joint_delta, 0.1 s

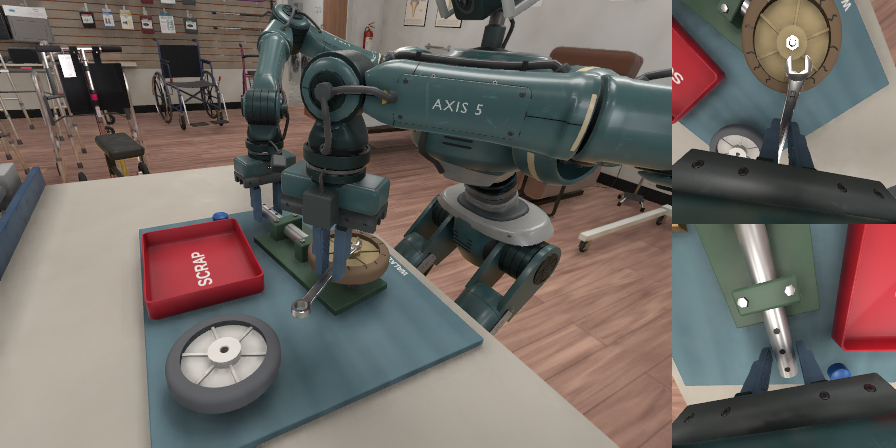R joints 114 22 -123 98 -69 65 -37, 459 -92 43, 0 0 -100, 98 20 0, 35. L joints 108 47 -101 97 102 -91 88, 479 227 125, 0 0 -100, -62 78 0, 12. Torso joints 265. Base. Camera 649 541 382, -42 -76 -48, -89 46 5

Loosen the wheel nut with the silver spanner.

R500500500500500499501507 L517558496559502491346488 B500500500
